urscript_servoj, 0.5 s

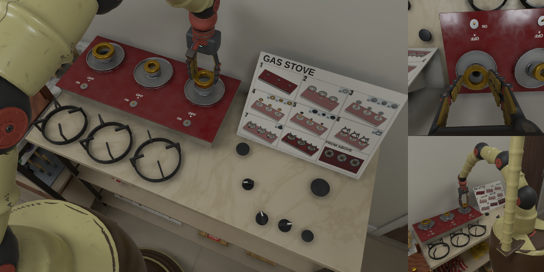R joints 5 43 27 64 0 46 -4, 740 -59 1015, 0 0 -100, 1 100 0, 66. Torso joints 421. Base. Camera 111 -328 1790, 46 20 -87, 38 -92 -1
servoj([0.0856, 0.7469, 0.4752, 1.1122, -0.0008, 0.7994, -0.0746])
rq_move(128)
set_torso([0.421])
set_base([0.000, 0.000, 0.0000])

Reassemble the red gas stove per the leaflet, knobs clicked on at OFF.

servoj([0.0825, 0.7569, 0.4760, 1.1051, 0.0047, 0.7913, -0.0750])
rq_move(146)
set_base([0.000, 0.000, 0.0002])
